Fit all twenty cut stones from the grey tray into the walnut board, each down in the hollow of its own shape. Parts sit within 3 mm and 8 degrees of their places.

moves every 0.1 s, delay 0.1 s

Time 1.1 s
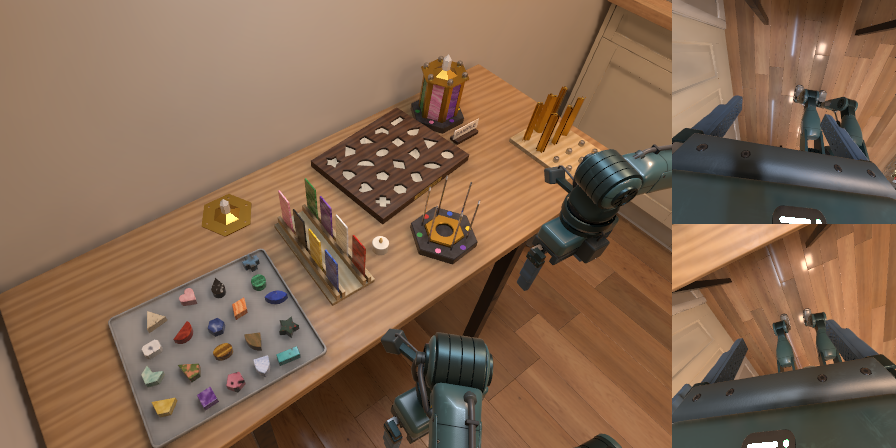C551 R589673363501600500588500547110e661628383 L533682304501600499588500547110e525632230

hold
R500497500 L500497500
R500490500e500491500 L500490500e500491500
R500484500e500483500 L500484500e500483500
R500482500e500481500 L500483500e500481500
R500487500e500486500 L500487500e500486500
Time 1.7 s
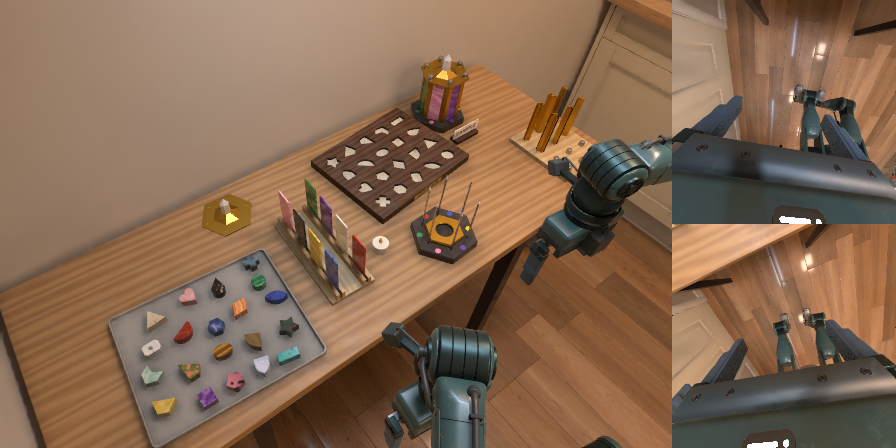C551 R589668363501600500588500547110e661625383 L533677304500600499588500547110e525628230

hold
hold
hold
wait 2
B501500501
B504501506
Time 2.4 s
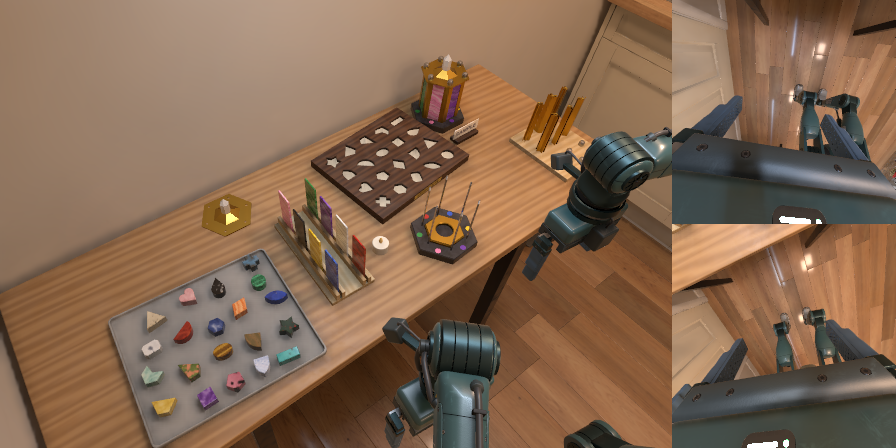C551 R589665363501600500588500547110e661621383 L533675304501600499588500547110e525624230

L500500500 B510502514
B518503524
B525505534
B531506544
B537508552
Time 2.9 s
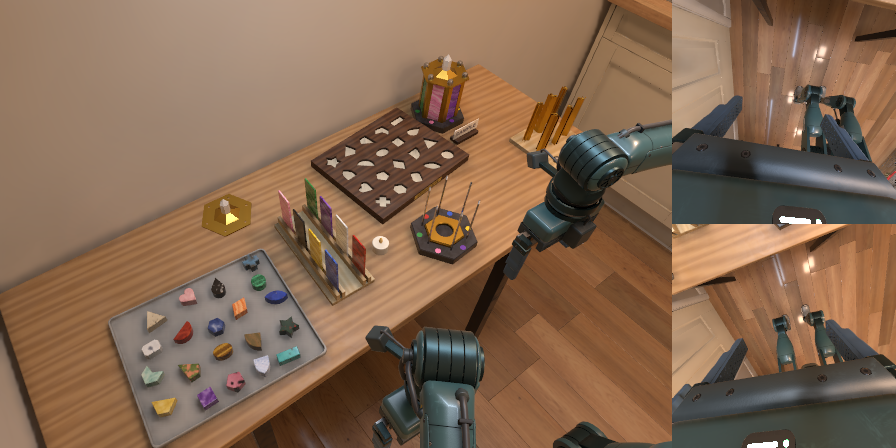C551 R579665365500600500585500553110e649621389 L527675302500600499585500553110e524625227

B542509558
B546510564
B550511570
B553513574
B555513577
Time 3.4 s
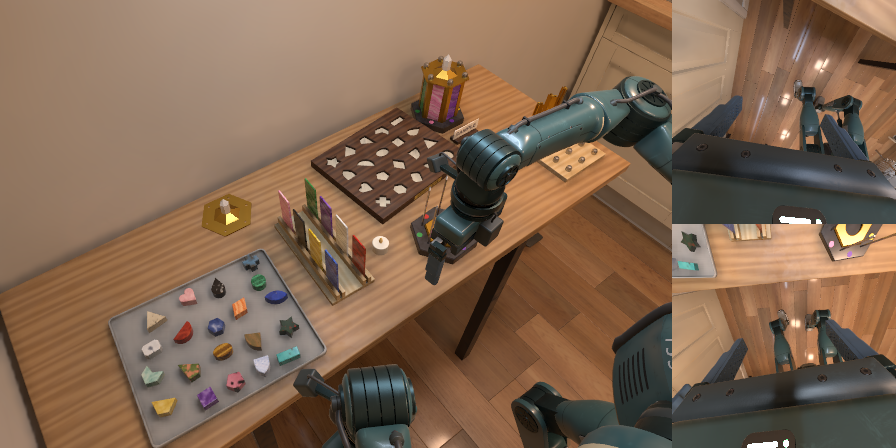C551 R544665364501600500570500571110e607621404 L508675291501600500570500571110e522625217

B557514580
B556514579
B556514579
B554513576
B553512575
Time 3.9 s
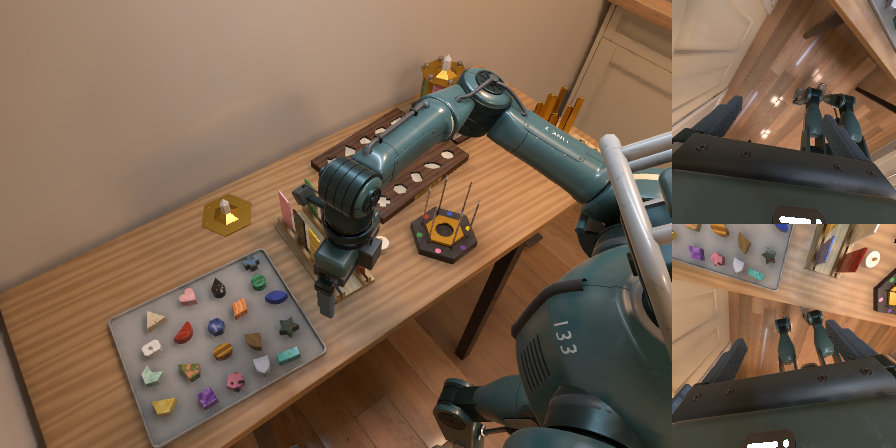C551 R500666351501600500546500589110e549621407 L488675270501600500546500589110e523625204

B550511571
B546510564
B541509557
B536508550
B530506542
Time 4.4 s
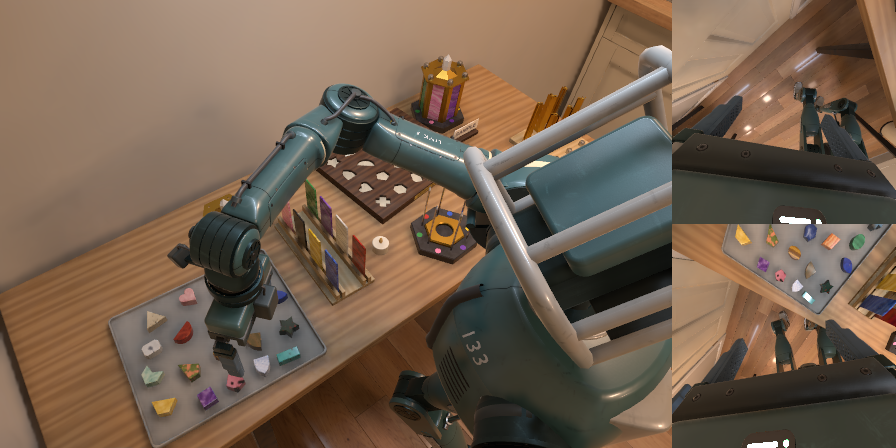C551 R467666329501600500522500598110e500621397 L476675248501600500522500598110e528625194

B524505534
B517503525
B511502515
hold
hold
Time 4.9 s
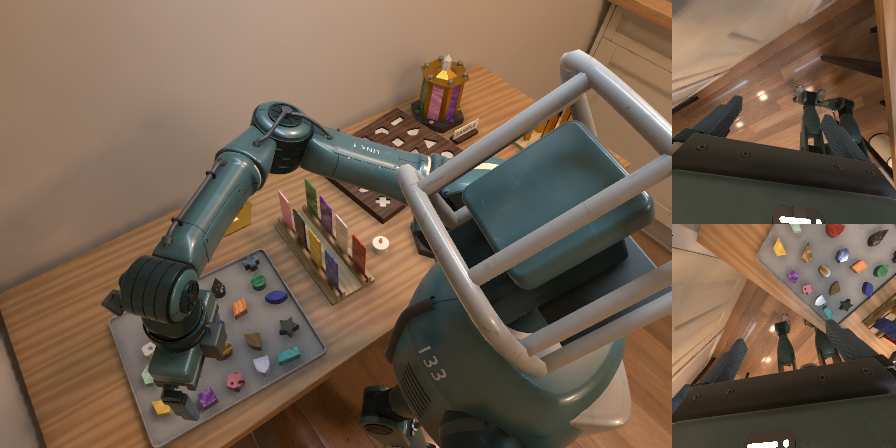C551 R455666317501600500510499599110e479621387 L473675237501600500510500600110e530625189

hold
hold
hold
R491509502500498500460
R482519505500497501460
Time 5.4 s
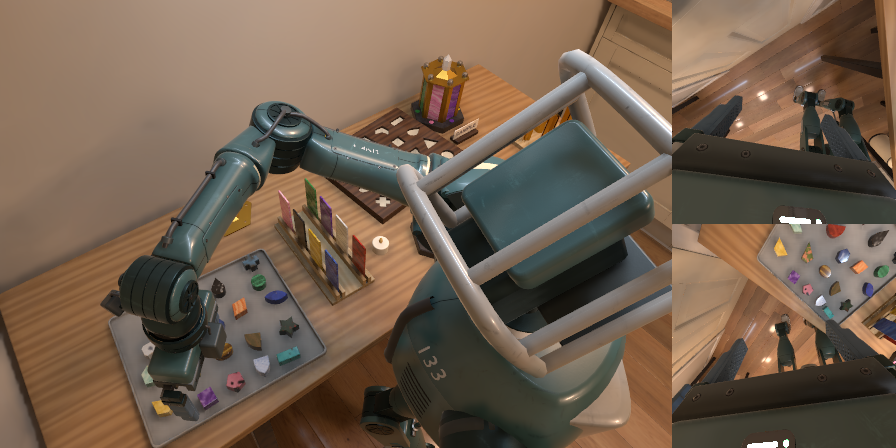C551 R455665317501600500510500599110e479621388 L473675237501600500510500599110e530625189

R475529507500495500460
R471534508500494500460
R470537507500493500460
R470539508500493500460
R471540507500494501461e497520495
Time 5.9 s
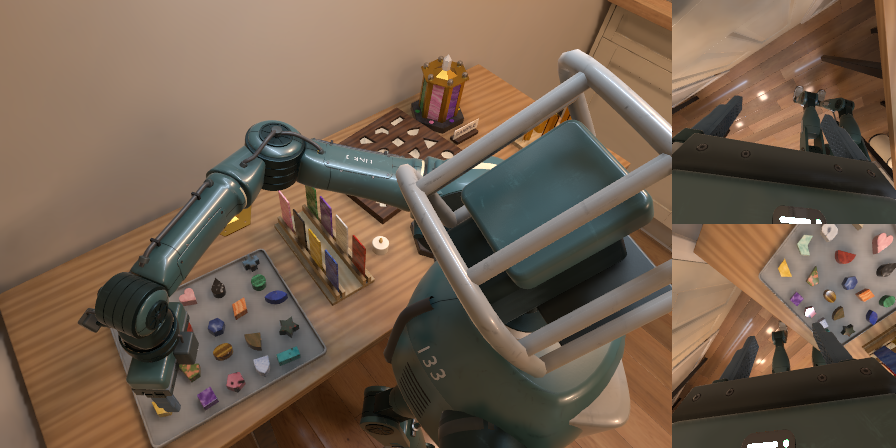C551 R441681320501600500500500600071e476631387 L473675237501600500510500599110e530625189

R473540507500494501500e497518492
R476541506500494500500
R479543506500494500500
R482545505500493501500
R486543503500494501500
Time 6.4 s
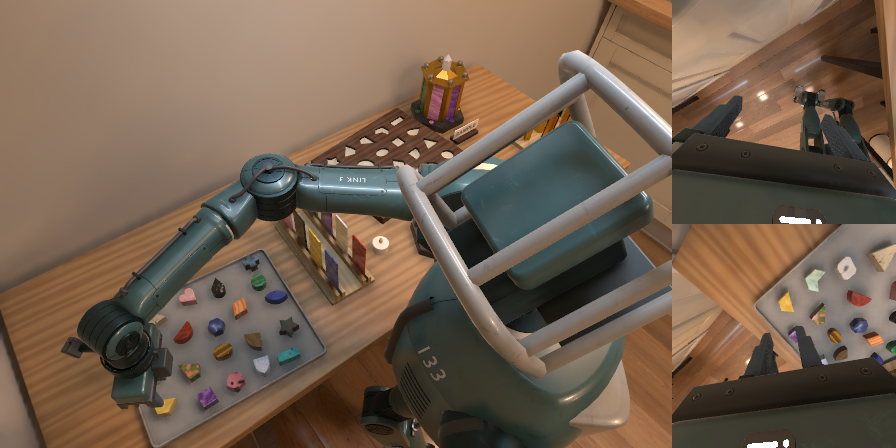C551 R427704323501600500488500599032e475643382 L473675237501600500510500599110e530625189

R491537502500495501500
R496527501
R499514501500498500500
R500504500500499500500
hold
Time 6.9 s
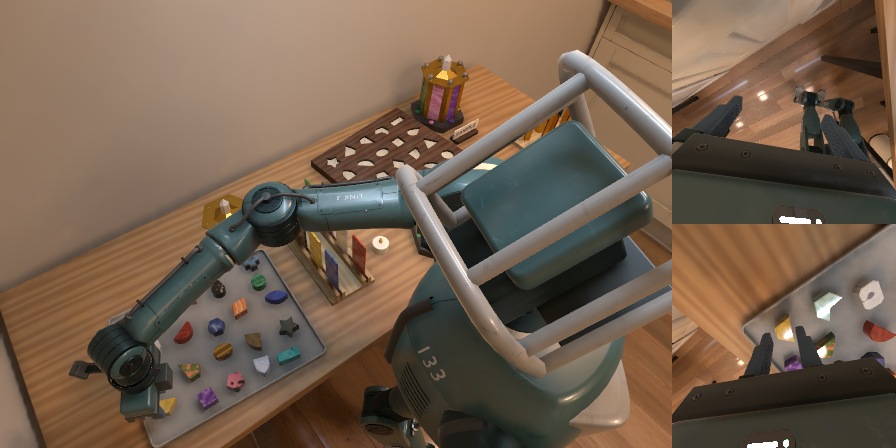C551 R423721325500600500480500598032e475653378 L473675237501600500510500599110e530625189

hold
R500506500
R501512500
R502513500e500504498
R501511500500500500467e501502499
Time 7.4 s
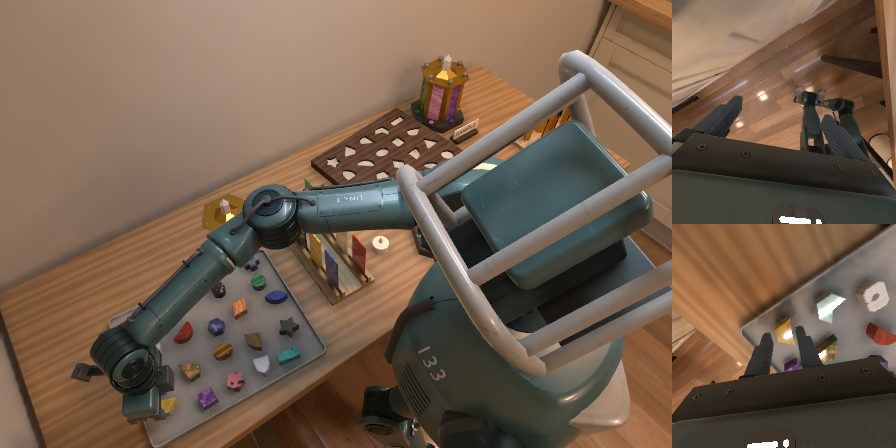C551 R423724324500600500480500598032e475655377 L473675237501600500510500599110e530625189

R500506500
hold
hold
R500498500
R500490500
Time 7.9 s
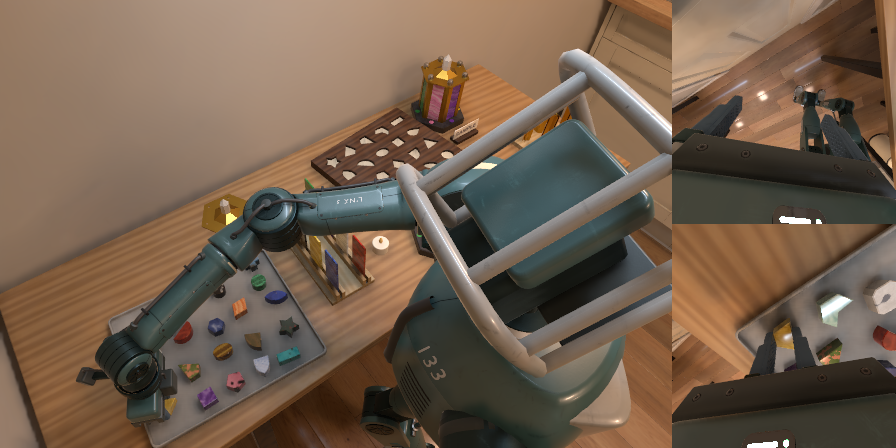C551 R424727324500600500480500598023e475655377 L473675237501600500510500599110e530624189

R500479501
R504465506500497500500
R508456514500494500500
R515454527500492500500e503473540
R521457538500489499500e509473549
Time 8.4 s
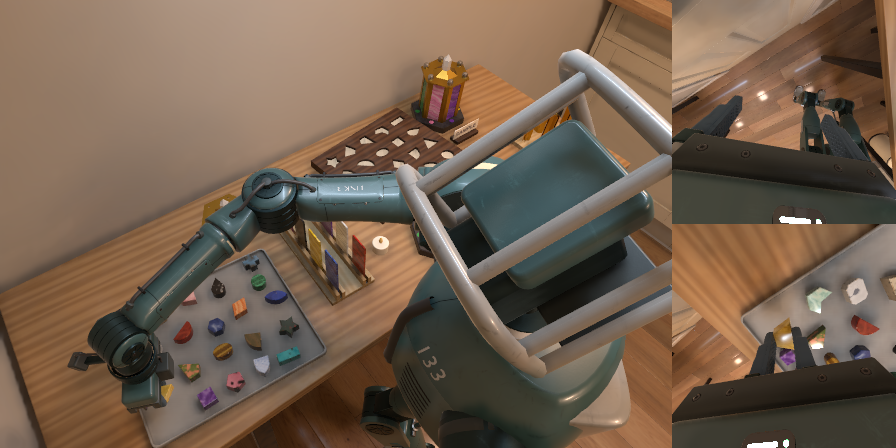C551 R425713327499600500476500597023e475648384 L473675237501600500510500599110e530624189

R526465546500488499500e515479555
R528473551500488499500e520484555
R529479553500489499500
R531483554500489499500
R531486555501488499500
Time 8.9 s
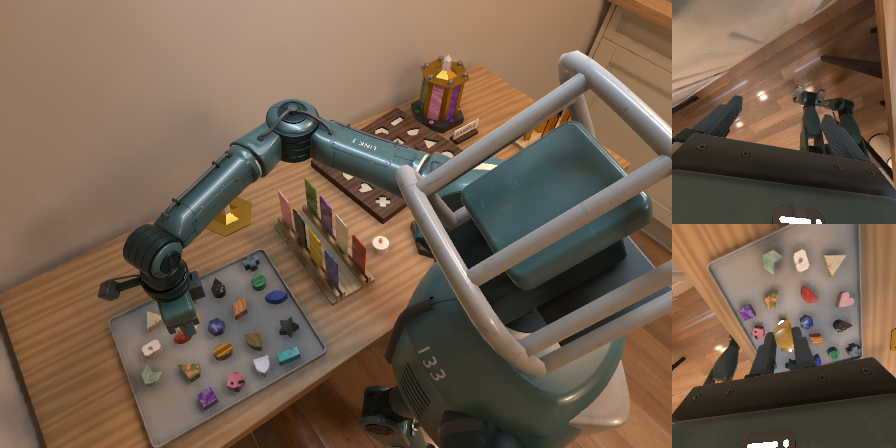C551 R438695353499600500456500590023e484637414 L473675237501600500510500599110e530625189

R531489556501488500500e539497547
R531491556500489499500e543496543
R531493557500489499500
R531495557500488499500
R531496556501488499500
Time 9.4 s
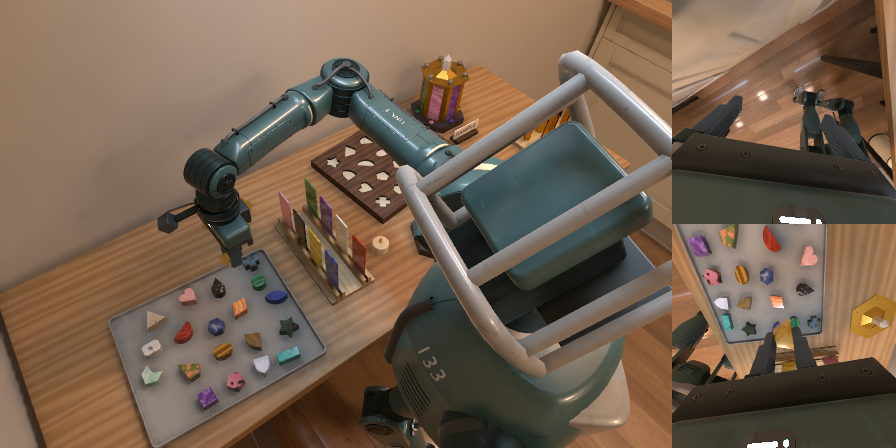C551 R454688383500600500438500578023e506636439 L473675237501600500510500599110e530625189

R531497557501488500500
R531498556501489500500
R531499556500489499500
R531500556500488499500
R531501557501488500500
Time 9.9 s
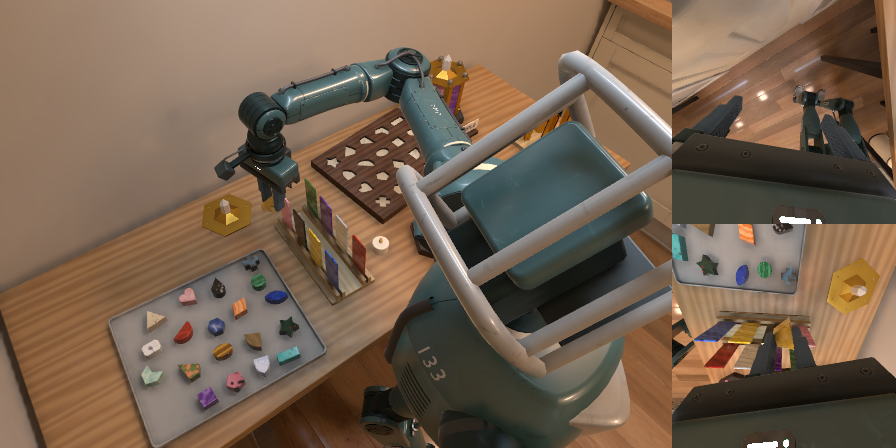C551 R471687414500600500422500563023e535641453 L473675237501600500510500599110e530625189

R531501557501489500500
R531502556501489500500
R531503556501488500500
R530506556500488500500
R530509555500488499500e528507494 Le500499500
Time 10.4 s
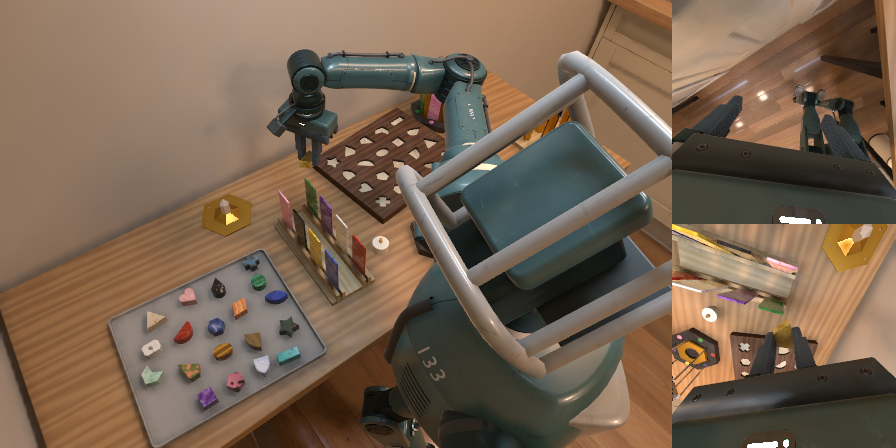C551 R487687446499600500410500544023e562645455 L473675237501600500510500599110e530625189

R530513555501488499500
R528517553501488500500
R528525551501488500500
R525532547501489500500
R520541538501489500500
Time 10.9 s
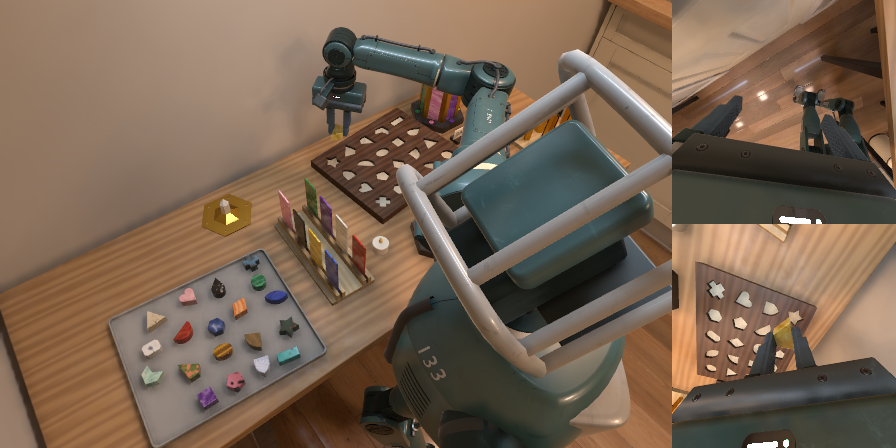C551 R503696476500600499403500523023e574647452 L473675237501600500510500599110e530625189

R514547528501489500500e499503500
R508544517501490500500
R502533507500493501500
R500517501500497501500
hold
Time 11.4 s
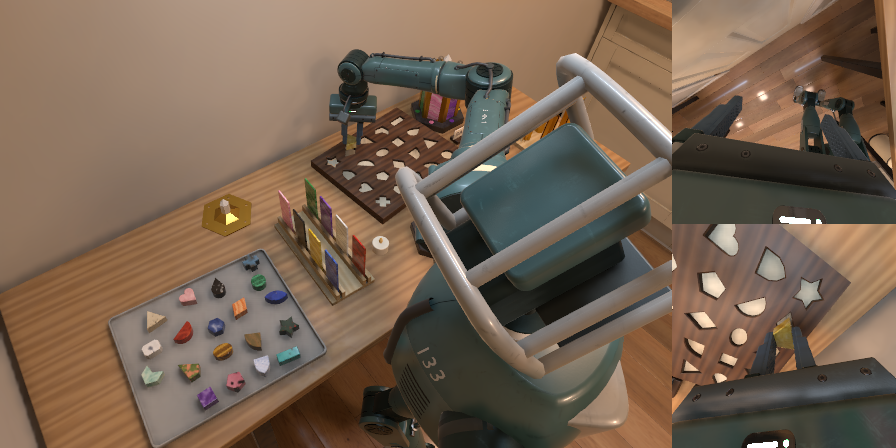C551 R510718490500600500400500506023e574647452 L473675237501600500510500599110e530625189

hold
hold
R498502501
R497504502
R498505502
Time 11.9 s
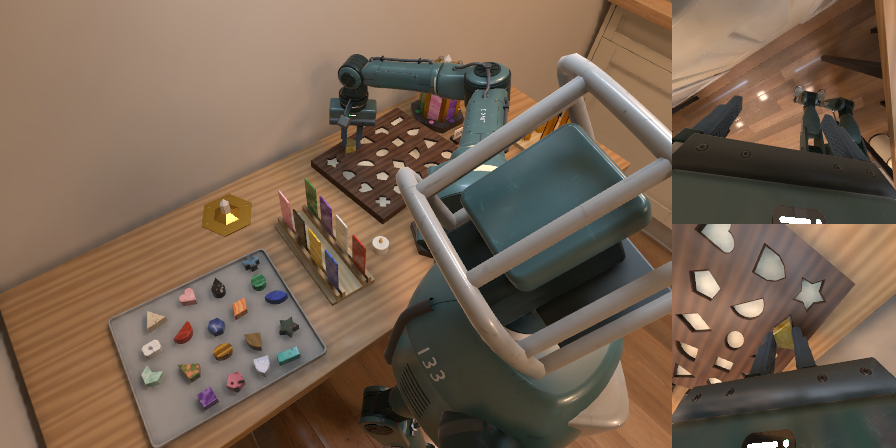C551 R510720490500600500400500505023e573647452 L473675237501600500510500599110e530625189

R500506501
R500506500
R500506500
R499506500
R499505500500500500510
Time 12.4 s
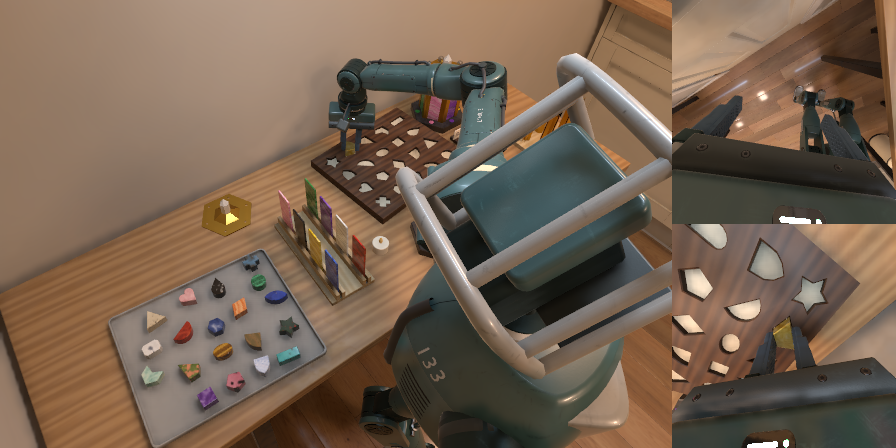C551 R510723490500600500400500505023e572647453 L473675237501600500510500599110e530625189

R500503500500500500507
hold
hold
R500498500
R500491500
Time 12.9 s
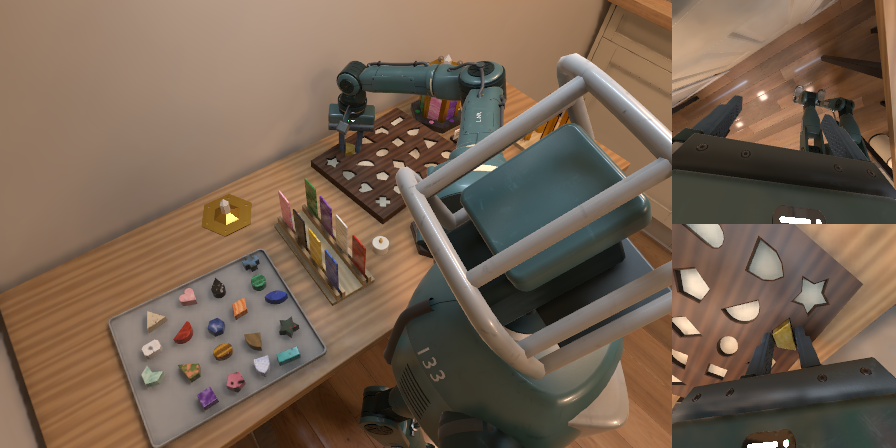C551 R510724490500600500400500505030e571647453 L473675237501600500510500599110e530625189

R500481499
R498468496
R494458490500500500507
R489454480
R483456470e499503500 Le500500499
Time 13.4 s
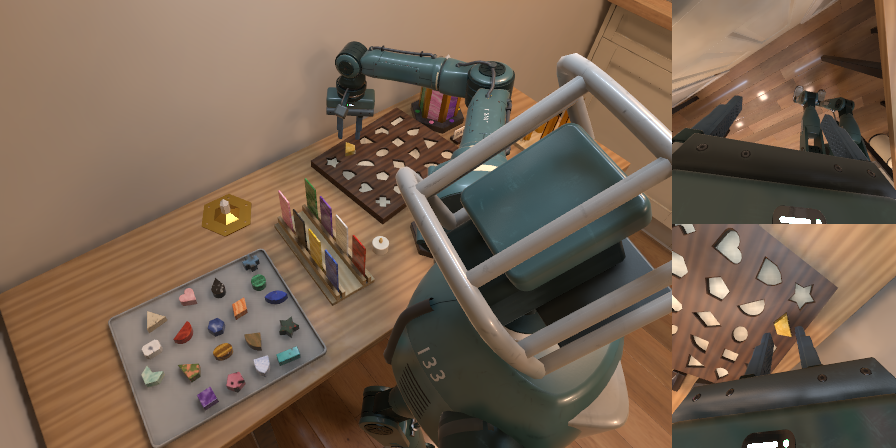C551 R508708487500600500400500505036e574647452 L473675237501600500510500599110e530625189

R478461461
R474469456
R472478452
R471483450
R470487448
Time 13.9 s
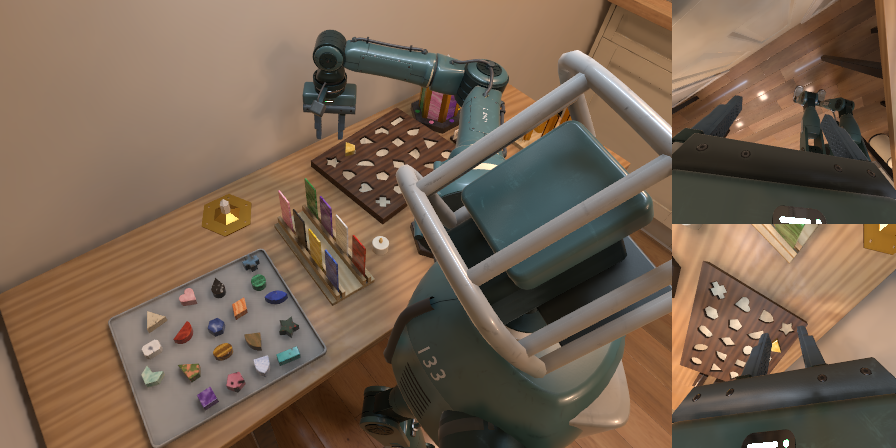C551 R495691464500600500400500505037e570647453 L473675237501600500510500599110e530625189

R470490447
R470493447499501500500
R470495448
R470497448
R470499448500500500500e456490497
